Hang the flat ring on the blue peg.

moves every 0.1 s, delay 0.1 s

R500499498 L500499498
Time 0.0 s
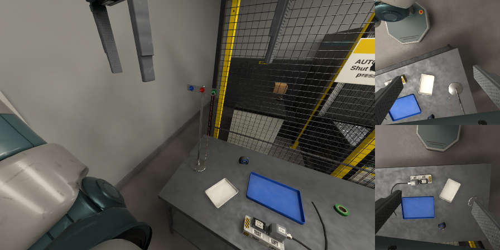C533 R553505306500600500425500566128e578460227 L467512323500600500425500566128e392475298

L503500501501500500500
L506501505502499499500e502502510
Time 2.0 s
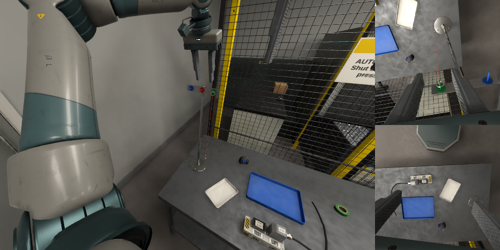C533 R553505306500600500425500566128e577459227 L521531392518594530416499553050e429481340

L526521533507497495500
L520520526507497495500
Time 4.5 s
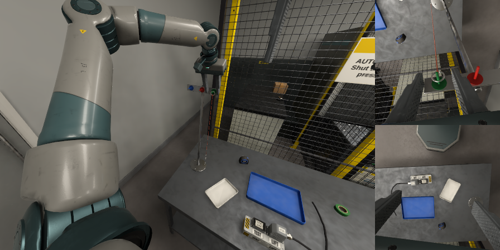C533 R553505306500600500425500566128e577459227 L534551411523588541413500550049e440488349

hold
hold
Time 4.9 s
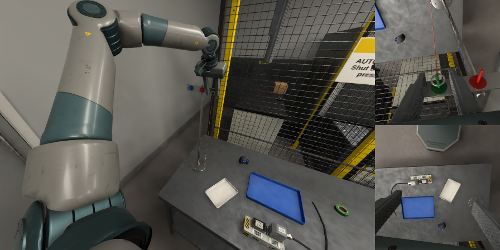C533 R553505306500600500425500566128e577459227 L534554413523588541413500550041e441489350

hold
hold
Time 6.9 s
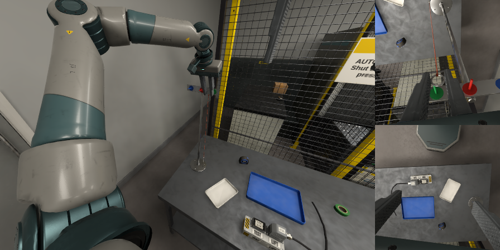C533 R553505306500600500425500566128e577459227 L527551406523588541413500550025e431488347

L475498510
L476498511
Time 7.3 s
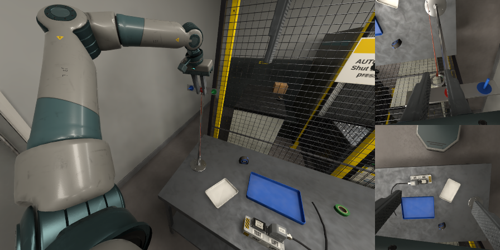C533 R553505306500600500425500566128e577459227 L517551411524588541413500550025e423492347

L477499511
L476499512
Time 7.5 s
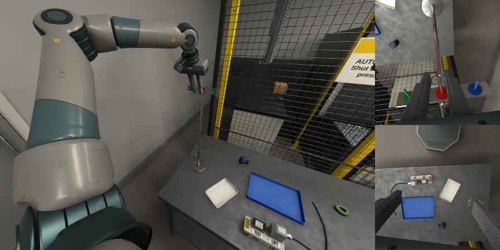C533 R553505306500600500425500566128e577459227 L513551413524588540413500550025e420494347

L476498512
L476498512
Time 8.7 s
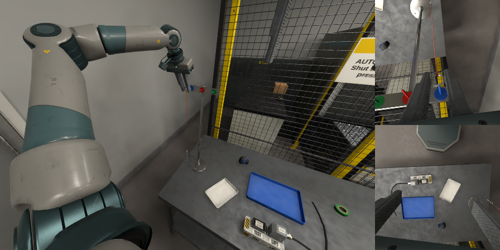C533 R553505306500600500425500566128e577459227 L499551421523588541413500550025e412499347

hold
L502499501
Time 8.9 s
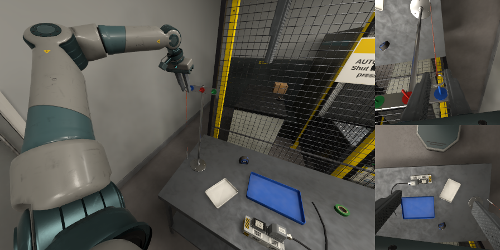C533 R553505306500600500425500566128e578459227 L499551421523588541413500550025e412499347

L504499503
L505499505
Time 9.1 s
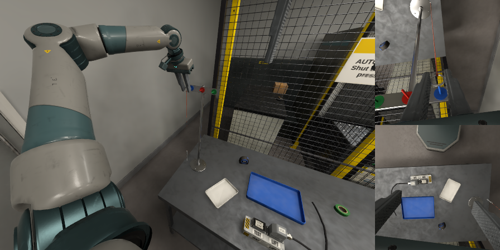C533 R553505306500600500425500566128e578459227 L500551422523588541413500550025e413499348

L505499506
L504500506
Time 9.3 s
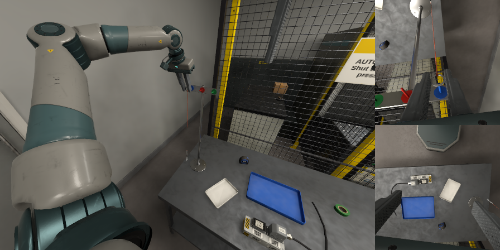C533 R553505306500600500425500566128e577459227 L500551423523588541413500550025e414499348

L504500506
L504500506
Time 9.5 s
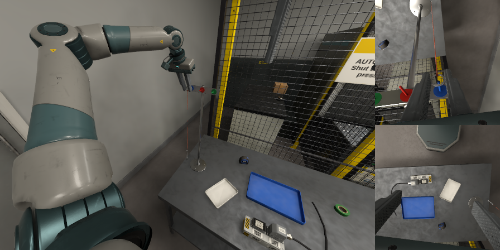C533 R553505306500600500425500566128e577459227 L501551424523588540413500550025e415499348

L504500506
L505500505e508504506
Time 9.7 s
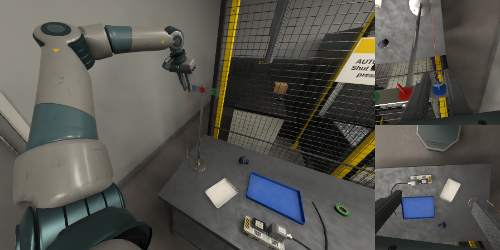C533 R553505306500600500425500566128e577459227 L502551426523588540413500550025e416499349

L505500506
L505502506
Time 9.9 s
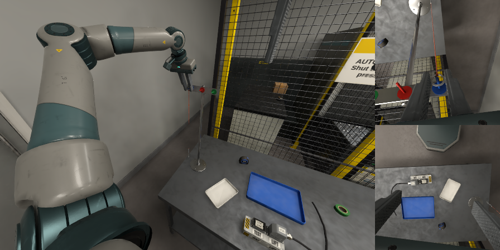C533 R553505306500600500425500566128e577459227 L503552428523588541413500550025e418499350

L504503506
L503504504
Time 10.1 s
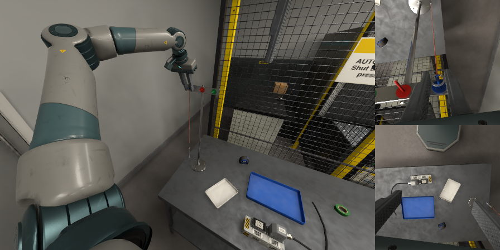C533 R553505306500600500425500566128e577459227 L504553429523588540413500550025e419500351

L502503502
L502502500
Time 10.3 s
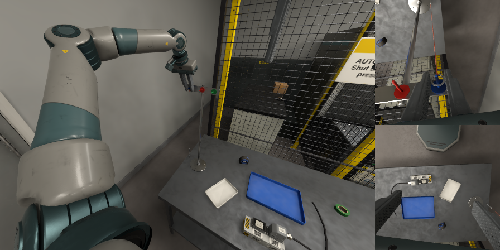C533 R553505306500600500425500566128e577459226 L504553430523588541413500550025e420500351

L501500499
hold
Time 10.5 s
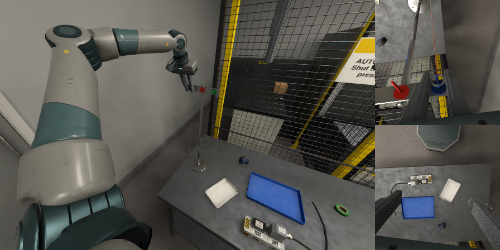C533 R553505306500600500425500566128e577459227 L504554430523588541413500550025e420500352

hold
hold
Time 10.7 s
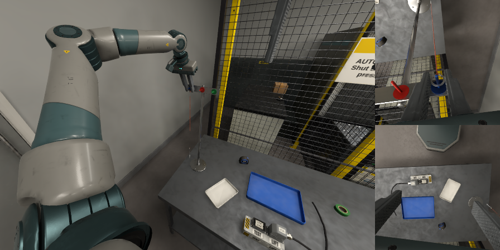C533 R553505306500600500425500566128e577459227 L504554430523588541413500550025e420500352

hold
L500499498500500500517
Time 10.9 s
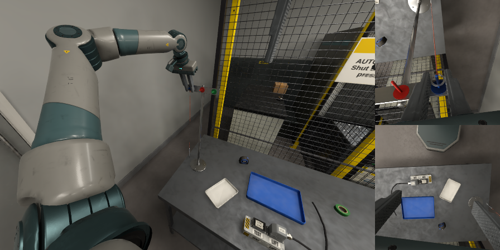C533 R553505306500600500425500566128e577459227 L504554430523588541413500550025e420500352

hold
hold
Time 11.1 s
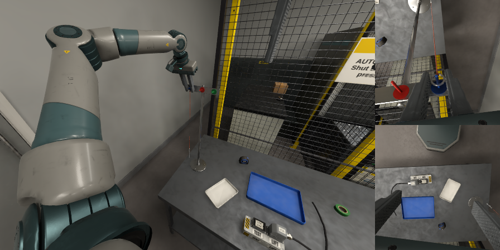C533 R553505306500600500425500566128e577459227 L504554430523588541413500550041e420500352

hold
L500498498500500500512
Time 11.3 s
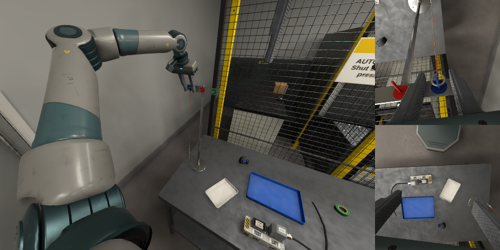C533 R553505306500600500425500566128e577459227 L504554430523588541413500550042e420500352

L499494496
L498489493
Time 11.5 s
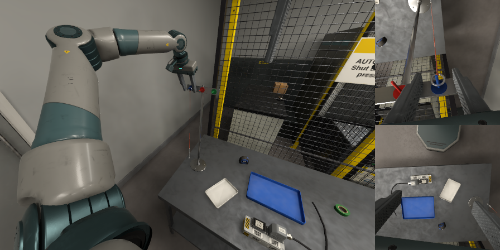C533 R553505306500600500425500566128e577459227 L504554430523588540413500550054e420500352

L495478488
L492467483
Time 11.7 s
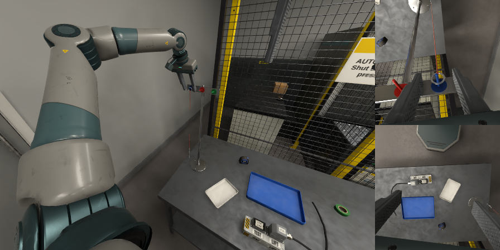C533 R553505306500600500425500566128e577459226 L504552429523588540413500550054e420499351

L489457479
L488454477
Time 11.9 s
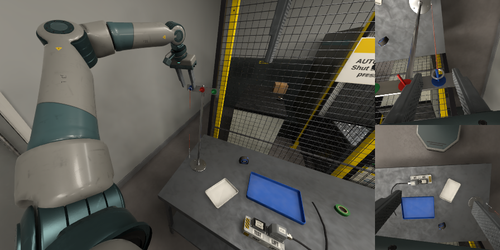C533 R553505306500600500425500566128e577459226 L502544426524588541413500550054e418496348

L490460480
L493471485
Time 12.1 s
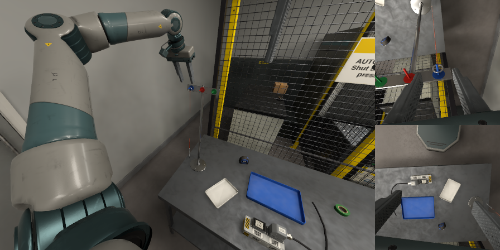C533 R553505306500600500425500566128e578459227 L500536422524588541413500550054e416494345

L497484491
hold
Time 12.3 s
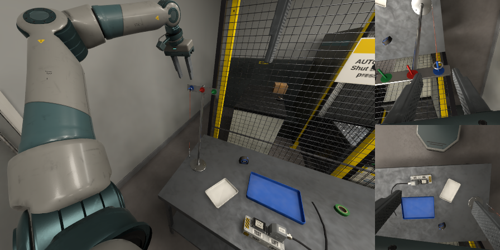C533 R553505306500600500425500566128e578459227 L499532421524588541413500550054e416493344

L500497498
hold
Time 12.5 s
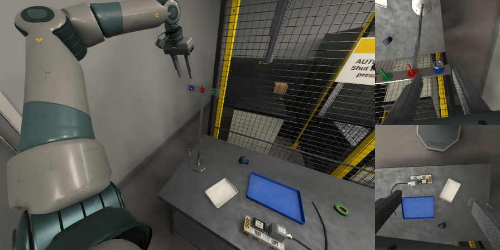C533 R553505306500600500425500566128e577459227 L499532420523588540413500550054e416492344

hold
hold
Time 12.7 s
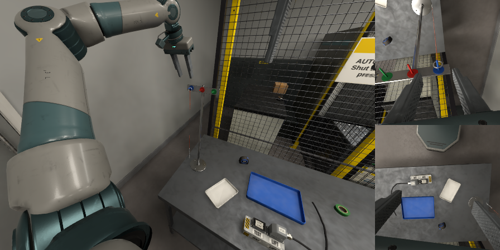C533 R553505306500600500425500566128e577459227 L499532420523588540413500550054e416492344

hold
hold
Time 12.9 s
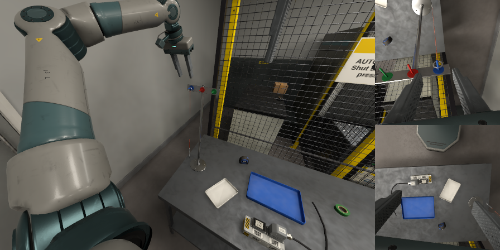C533 R553505306500600500425500566128e577459227 L499532420523588540413500550054e416492344

hold
hold
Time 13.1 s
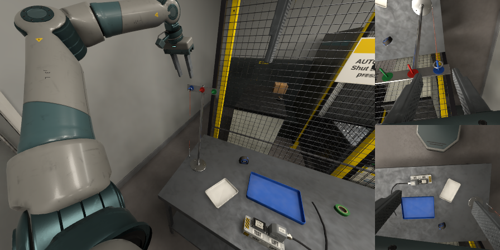C533 R553505306500600500425500566128e577459227 L499532420523588540413500550054e416492344

hold
L500499497
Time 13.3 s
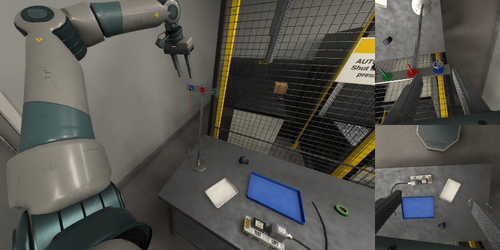C533 R553505306500600500425500566128e577459227 L499532420523588540413500550054e416492344

hold
hold
hold
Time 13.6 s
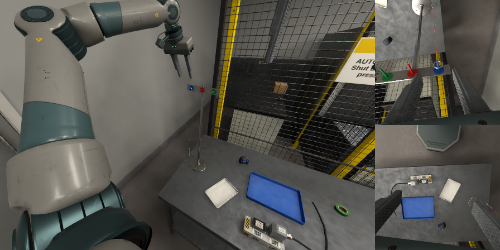C533 R553505306500600500425500566128e577459227 L499532420523588540413500550054e416492344

hold
hold
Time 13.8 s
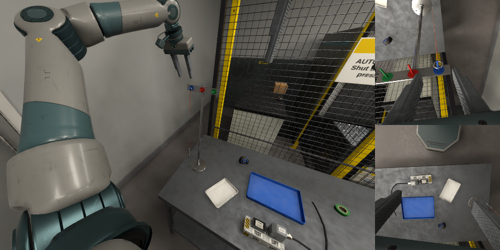C533 R553505306500600500425500566128e577459227 L499532420523588540413500550054e416492344

hold
hold
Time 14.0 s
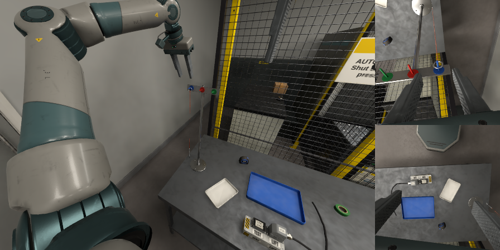C533 R553505306500600500425500566128e577459227 L499532420523588540413500550054e416492344

hold
hold
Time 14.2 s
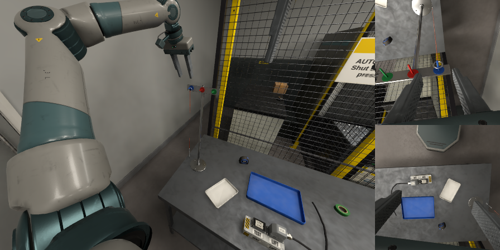C533 R553505306500600500425500566128e577459227 L499532420523588540413500550054e416492344

hold
